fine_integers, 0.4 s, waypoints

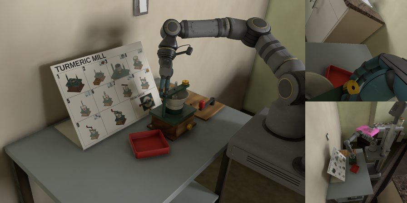R 429 207 180, 0 0 -100, -49 87 0, 24, tips 13 21 105, 18 57 105, 3 58 105. Base. Camera -87 907 640, 55 -67 -50, -76 -65 5
42940,20693,18026,7989,-30359,-46,2417,1267,2088,10454,1772,5715,10531,318,5813,10489,0,0,0

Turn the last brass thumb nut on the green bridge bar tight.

42951,20656,18056,7833,-30395,-48,370,1471,4096,9828,1677,4433,10145,318,5211,10289,6,3,0
